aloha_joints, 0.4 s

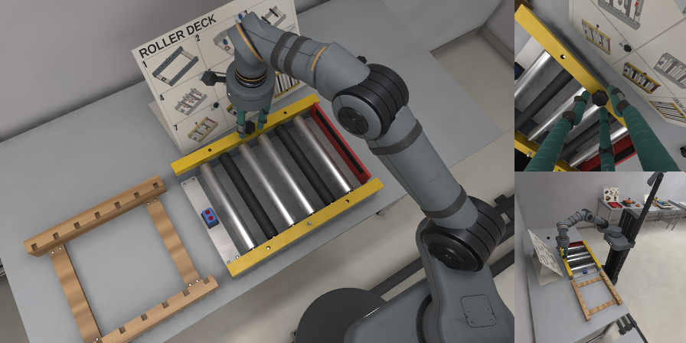R joints 23 -43 52 57 -24 84 84, 657 102 952, 0 0 -100, 100 3 0, 44. Torso joints 766. Base. Camera 249 351 1783, 32 -23 -92, -49 -87 5
[0.405, -0.753, 0.913, 0.993, -0.423, 1.461, 1.469, 0.34, 0.766, 0.000, 0.000, 0.000]

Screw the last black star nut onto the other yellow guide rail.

[0.367, -0.707, 0.871, 0.970, -0.457, 1.547, 1.427, 0.34, 0.766, 0.000, 0.000, 0.000]
